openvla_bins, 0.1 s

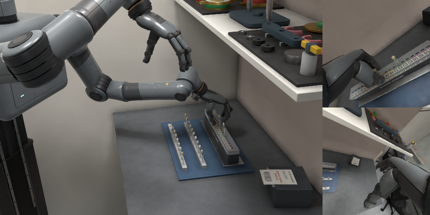R 14 -125 1012, 4 90 44, 91 15 -38, 96, tips 17 -13 122, 29 106 123, 6 107 125, -18 107 121. L 224 48 1477, 13 88 45, -97 20 -12, 29, tips 24 -25 124, 25 -65 124, 6 -76 125, -15 -76 121. Base. Camera 804, -4 -90 -44

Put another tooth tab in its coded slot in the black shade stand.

128 128 128 128 128 128 255 128 128 128 128 128 128 128 128 128 128 128 128 128 128 128 128 128 128 66 128 128 128 128 128 128 128 128 128 128 128 128 128 128 128
